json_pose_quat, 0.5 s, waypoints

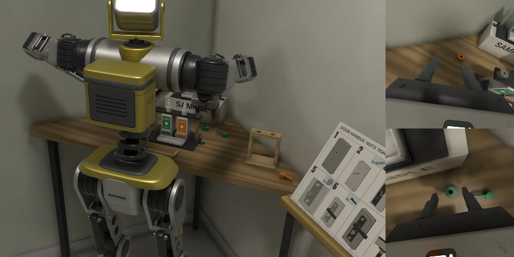R 576 -76 53, 27 0 -96, -4 -100 -1, 58. L 408 253 139, 77 18 -62, 23 -97 0, 60. Base. Camera -1036 -501 848, 85 26 -45, 31 -95 5
{"right": {"position": [0.576, -0.076, 0.053], "rotation": [0.000, -0.991, 0.020, -0.136], "gripper": 0.058}, "left": {"position": [0.408, 0.253, 0.139], "rotation": [0.049, -0.893, -0.102, -0.435], "gripper": 0.060}, "base": [0.000, 0.000, 0.000]}

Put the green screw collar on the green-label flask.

{"right": {"position": [0.577, -0.078, 0.019], "rotation": [0.000, -0.990, 0.019, -0.137], "gripper": 0.018}}
